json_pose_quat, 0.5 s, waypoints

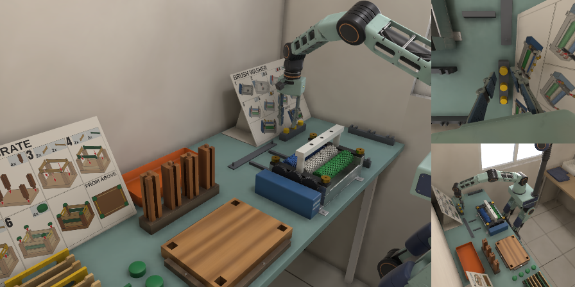R 642 -139 82, 0 0 -100, 97 25 0, 40. Base. Camera -48 1045 654, 60 -66 -45, -74 -68 0
{"arm": {"position": [0.642, -0.139, 0.082], "rotation": [0.001, 0.612, 0.791, -0.001], "gripper": 0.040}, "base": [0.000, 0.000, 0.000]}

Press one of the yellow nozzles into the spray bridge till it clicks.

{"arm": {"position": [0.644, -0.138, 0.056]}}
